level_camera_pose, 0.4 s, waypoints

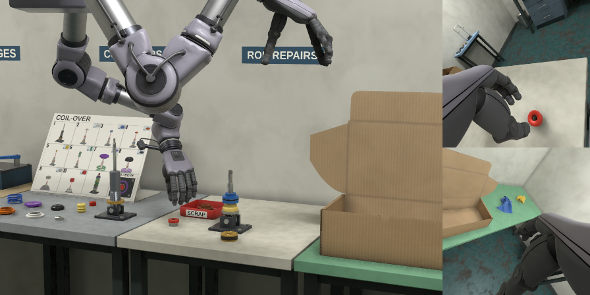R 146 23 1426, 0 100 0, 99 0 11, 96, tips 15 -12 123, 26 105 124, 5 106 125, -16 106 122, -40 102 103. L -132 427 1987, 3 100 1, -36 0 93, 41, tips 15 -19 124, 23 -75 125, 5 -75 125, -13 -75 122, -34 -75 110. Base. Camera 1286, 0 14 99, 100 0 0
R537506607500600500599500511096t500500500i500500500m500500500r500500500l500500500 L467607747503600501464500593041t500500500i500500500m500500500r500500500l500500500 B500500500

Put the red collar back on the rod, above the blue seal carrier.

L466617747499600500464500593041t500499500r500501500
